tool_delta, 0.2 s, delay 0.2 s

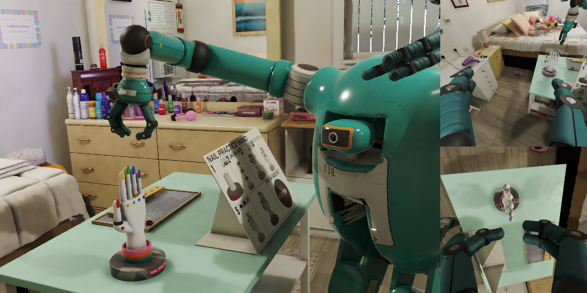R -227 222 1084, -14 99 3, -88 -14 46, 27, tips 0 -23 130, 12 21 130, -12 21 130. L 246 55 701, -93 37 3, 9 15 99, 126, tips 0 75 145, 12 -74 147, -12 -74 147. Base. Camera 564, -1 23 97, 100 5 0

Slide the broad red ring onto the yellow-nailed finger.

R437522558501500531501t500500500i500500500m500500500 L500500500500500500500 B500500500
